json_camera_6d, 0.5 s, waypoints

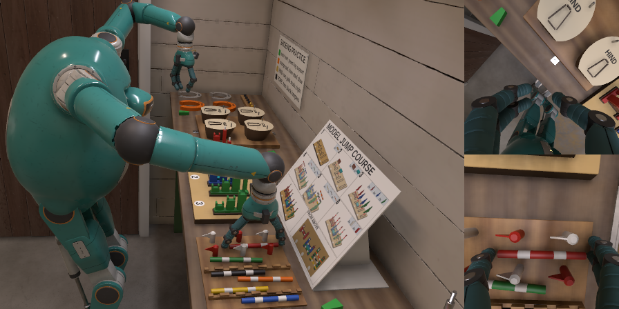R 55 221 1101, -12 82 57, 96 -5 27, 126, tips 0 -75 145, 12 73 147, -12 74 146. L -192 -266 1695, -8 90 43, 80 31 -51, 28, tips 0 23 145, 12 -22 146, -12 -22 147. Base. Camera 685, 9 -90 -42
{"right": {"position": [0.055, 0.221, 1.101], "rotation": [-0.243, -0.576, 0.781, 0.963, -0.047, 0.265], "gripper": 0.126, "thumb": [0.000, -0.075, 0.145], "index": [0.012, 0.073, 0.147], "middle": [-0.012, 0.074, 0.146]}, "left": {"position": [-0.192, -0.266, 1.695], "rotation": [0.594, -0.300, 0.746, 0.800, 0.313, -0.512], "gripper": 0.028, "thumb": [0.000, 0.023, 0.145], "index": [0.012, -0.022, 0.146], "middle": [-0.012, -0.022, 0.147]}, "base": [0.000, 0.000, 0.000]}

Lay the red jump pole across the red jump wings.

{"right": {"position": [0.055, 0.221, 1.101], "rotation": [-0.243, -0.574, 0.782, 0.963, -0.048, 0.264], "gripper": 0.108, "thumb": [0.000, -0.073, 0.145], "index": [0.012, 0.064, 0.146], "middle": [-0.012, 0.071, 0.146]}, "left": {"position": [-0.192, -0.266, 1.695], "rotation": [0.594, -0.300, 0.746, 0.800, 0.313, -0.512], "gripper": 0.028, "thumb": [0.000, 0.024, 0.145], "index": [0.012, -0.022, 0.146], "middle": [-0.012, -0.022, 0.147]}, "base": [0.000, 0.000, 0.000]}
